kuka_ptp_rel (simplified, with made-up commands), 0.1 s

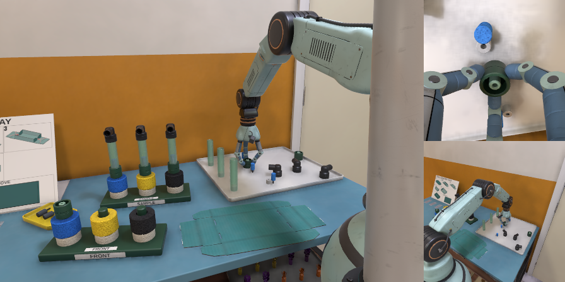R joints 17 60 64 2 50 -48, 606 -186 32, 0 0 -100, 86 51 0, 29, tips 0 -21 146, 20 11 146, -20 12 146. Torso joints 307. Base. Camera -154 449 406, 82 -50 -28, -53 -85 -3

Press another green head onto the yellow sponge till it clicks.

PTP_REL {A1 0.02, A2 -0.80, A3 0.37, A4 -0.01, A5 0.41, A6 0.00}
GRIP(14.9)
